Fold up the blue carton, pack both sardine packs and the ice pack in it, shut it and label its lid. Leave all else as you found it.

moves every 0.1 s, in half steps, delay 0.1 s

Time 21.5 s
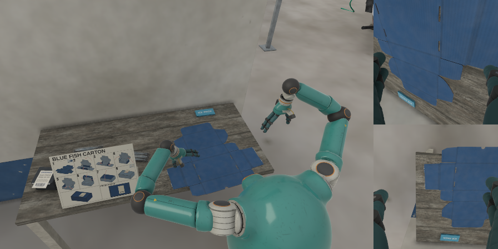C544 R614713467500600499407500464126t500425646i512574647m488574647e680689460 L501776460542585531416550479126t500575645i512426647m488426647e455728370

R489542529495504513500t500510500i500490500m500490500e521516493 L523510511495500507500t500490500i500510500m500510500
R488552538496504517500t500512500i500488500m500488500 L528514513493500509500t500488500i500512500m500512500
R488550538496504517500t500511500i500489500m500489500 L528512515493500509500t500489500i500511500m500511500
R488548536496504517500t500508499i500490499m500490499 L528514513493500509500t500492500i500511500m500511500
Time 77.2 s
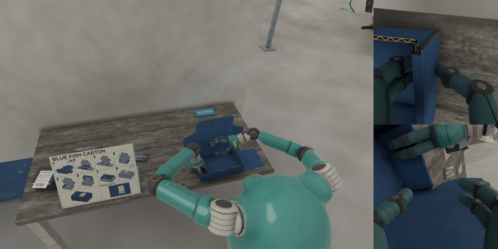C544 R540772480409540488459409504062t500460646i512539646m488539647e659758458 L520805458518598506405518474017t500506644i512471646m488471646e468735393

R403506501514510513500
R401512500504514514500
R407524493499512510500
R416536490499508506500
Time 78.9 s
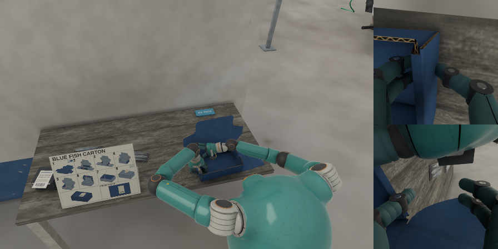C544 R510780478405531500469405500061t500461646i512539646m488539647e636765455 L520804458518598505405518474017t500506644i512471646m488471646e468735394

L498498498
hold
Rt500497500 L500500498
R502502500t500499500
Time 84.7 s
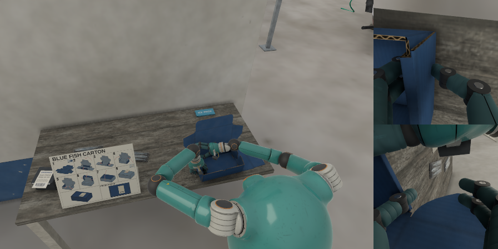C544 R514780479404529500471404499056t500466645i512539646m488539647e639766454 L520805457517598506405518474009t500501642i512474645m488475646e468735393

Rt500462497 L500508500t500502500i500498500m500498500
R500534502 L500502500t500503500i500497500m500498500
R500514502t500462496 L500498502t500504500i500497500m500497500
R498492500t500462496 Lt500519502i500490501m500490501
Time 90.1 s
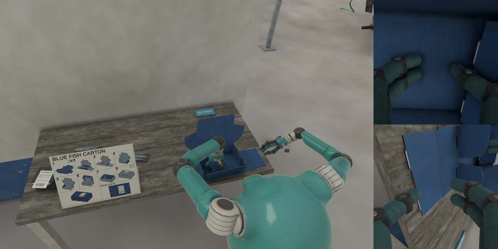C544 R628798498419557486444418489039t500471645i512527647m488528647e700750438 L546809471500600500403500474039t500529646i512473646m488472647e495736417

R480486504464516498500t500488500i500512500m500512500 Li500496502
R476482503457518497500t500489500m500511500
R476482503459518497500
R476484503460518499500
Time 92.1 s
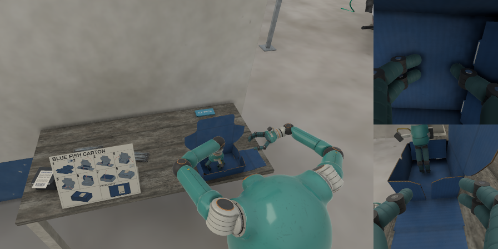C544 R604780498407530477479509597062t500460645i512539647m488539647e692749447 L546809471500600500403500474039t500529645i512473646m488472647e495736417

R474484501460520499500e501508494
R465486496460518499500e497516492
R453490491468516500500e493520493 Li500492502
R437506481494504503500 Lt500501501
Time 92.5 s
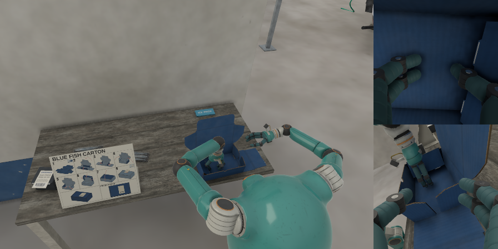C544 R595776497405525483494539592062t500460645i512539647m488539647e691752446 L546809471500600500403500474039t500529645i512473646m488472647e495736417

R428520472523492505500
R426534468537488508500
R436540471537488508500 Lm500499500
R463534480525492505500 Li500492502
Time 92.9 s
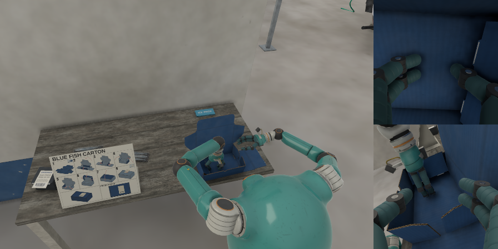C544 R582781491405524481487522597062t500460645i512539647m488539647e684760445 L545809471500600500403500474039t500529645i512473646m488472647e495736417

R489526491
R502522496504500500500
R504520498506498499500
R503518494508494501500 Li500491502
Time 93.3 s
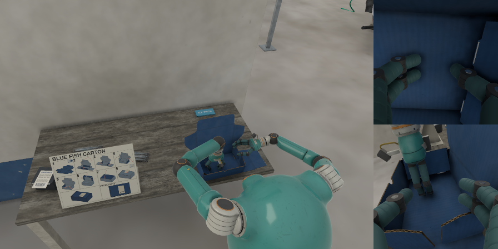C544 R579787489405524481484512598062t500460645i512539647m488539647e683763444 L545809471500600500403500474039t500528645i512473646m488472647e495736417

R505518489512490503500
R504520485514490502500
R504522485512490503500 Lt500502501
R505522487512490503500m500499500
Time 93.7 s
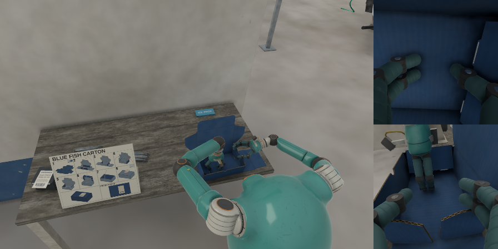C544 R580789486406524478477501597062t500460645i512539647m488540647e682765443 L545809471500600500403500474039t500528645i512472646m488472647e495736417

R503522490514492502500
R499522490515494504500
R497524488512494503500m500499500e496508496
R490526487506494501500m500498500e494506499 Lt500503501m500500501
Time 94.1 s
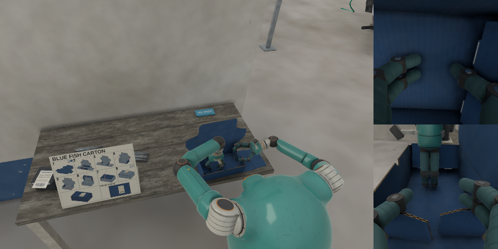C544 R580790484406524476473488595061t500462645i512539647m488541647e682766442 L545809471500600500403500474039t500528646i512472646m488472647e495736417

R484524488m500497500 Lm500501500
R480526486t500494501
R480526486502500500500t500493501m500496500
R486524487t500492501
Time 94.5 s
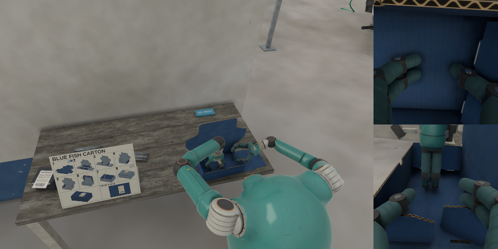C544 R576791483406524475471487595059t500464645i512539647m488541646e679766443 L545809471500600500403500474039t500529646i512473646m488472647e495736417

Rt500492500m500495500
Rt500492500 Li500490503
Rt500492500
L500512498
Rt500492500 L504478496
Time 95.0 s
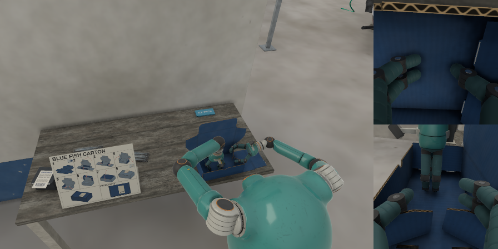C544 R575791482406525475471487595061t500461646i512539647m488539646e679766443 L545809471500600500403500474039t500529646i512473647m488472647e495736417

L507440495i500490502
L502408496i500500499e482446504
L491406489t500501500i500507498
L472420481502500496500t500499499i500508498
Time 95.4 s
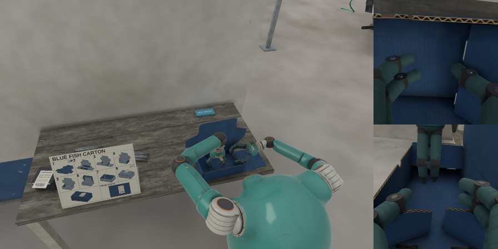C544 R575791483406525475471487595062t500459646i512539647m488538646e679766443 L546795469500600500403500474045t500531646i512465648m488472647e491727417

L455438473503500490500
L434466466502500484500t500498499
L419494461503500477500
L413514462505500475500
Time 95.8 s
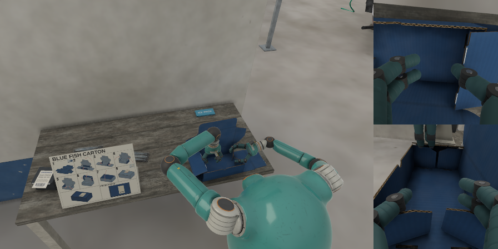C544 R575791483406525475471487595062t500459646i512539647m488538646e679766443 L534784463509600503404509474040t500529645i512471647m488472647e475725404

Rt500495500m500498501 L418522469507500477500
Rm500499501 L450516482504500485500
L483508496
Rt500495499
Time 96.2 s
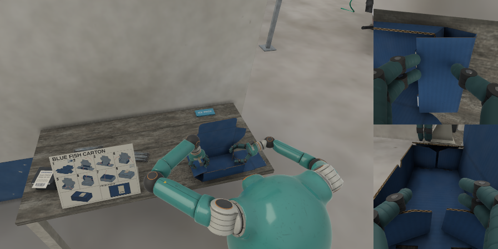C544 R575791482406525475471487595063t500459646i512539647m488539647e679766443 L521786457523597507406524475040t500529645i512472647m488472647e465727392

Rt500496499m500498500
hold
hold
Rm500498499 L500500502
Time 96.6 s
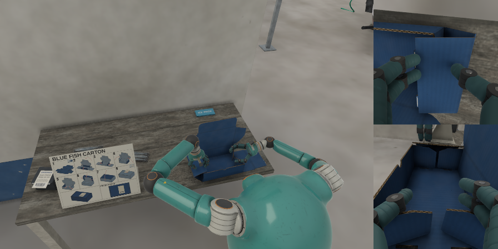C544 R575791482406525475471487595062t500460645i512539647m488539647e679766443 L521787458523597507406524475040t500529645i512472647m488472647e465727392

L502498502
hold
L500500502500500498500
Rt500494501
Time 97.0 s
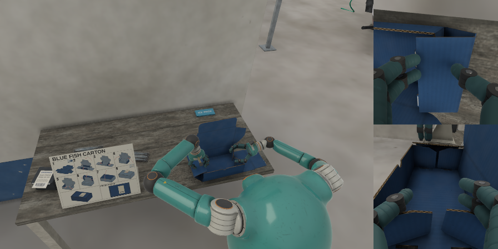C544 R575791482406525475471487595061t500460645i512539647m488539646e679766443 L521786458523597507406524475040t500529645i512472647m488472647e465727392

hold
L490500497501500490500
Rm500499500 L469496490507500473500
L452496486511500460500e461510422
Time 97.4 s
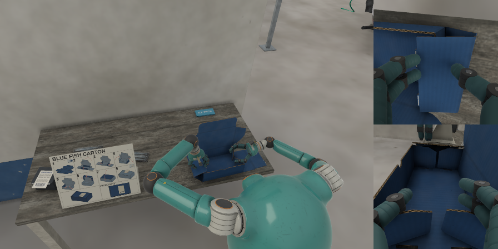C544 R575791483406524475471487595062t500459646i512539647m488539646e679766443 L520786457529595508408530475040t500529645i512472647m488472647e462729387

L448494484513502456500
L454502487511502456500
L465516490511500456500
Rt500496500 L477532495513500456500
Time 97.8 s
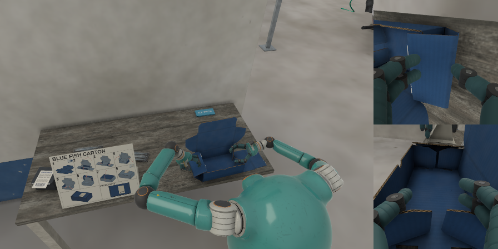C544 R575791482406525475471487595063t500459646i512539647m488539646e679766443 L510785454558580515423560479040t500529645i512472647m488472647e457734372

L486544498513500456500
L504544502510500465500
Rm500499501 L527532507507500477500
L542512513505500487500
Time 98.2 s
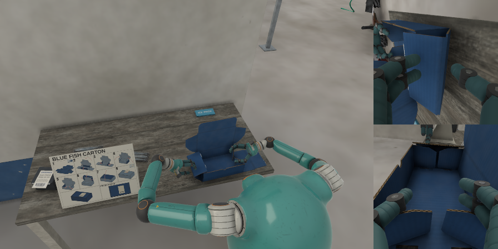C544 R575791482406525475471487595062t500460646i512539647m488539646e679766443 L510793454579558522444581485040t500529645i512472647m488472647e460747368

L548498513501500492500
Rt500496499m500498500 L546488513502500496500
L546484513502500496500e504500516
Rm500497500 L538488512497500506500
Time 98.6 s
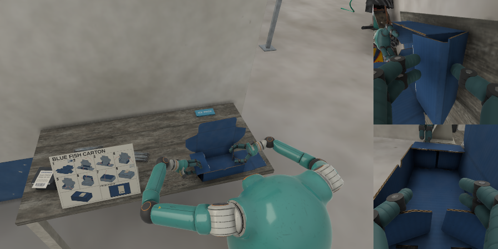C544 R575791482406525475471487595062t500460645i512539647m488540647e679766443 L521791457582552523449585487040t500529645i512472647m488472647e462749371

L527496509493500525500
Rm500497500 L517502506490500537500
L513506505487500542500
L513508505487500544500
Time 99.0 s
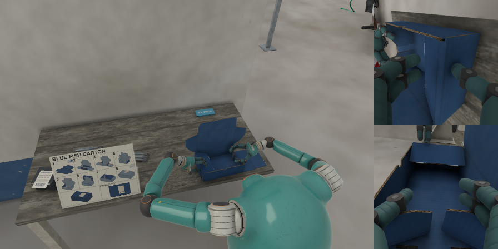C544 R575791482406525475471487595061t500461645i512539647m488540647e679766443 L525791458570569519433572482040t500529645i512472647m488472647e461740378

L515510504489500544500
Rt500494501 L515516504487500544500t500499501
L513524505487500542500
L509536505490500535500
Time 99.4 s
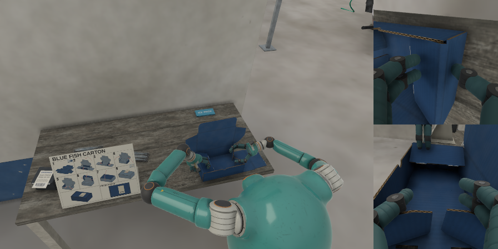C544 R575791482406525475471487595062t500460646i512539647m488539647e679766443 L527795459539591510412541476040t500529646i512472647m488472647e465733389

Rm500497499 L504552504493500527500e525500537
L502548502496498517500
hold
L500506500t500499499
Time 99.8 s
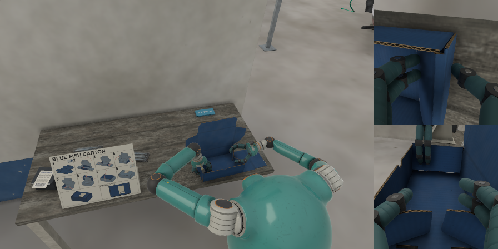C544 R575791483406525475471487595062t500460646i512539647m488538646e679766443 L527804459526596508407527475040t500529646i512472647m488472647e469734395

hold
hold
Rm500499501
Rt500495499 Li500508502m500507502
Li500516495m500509501
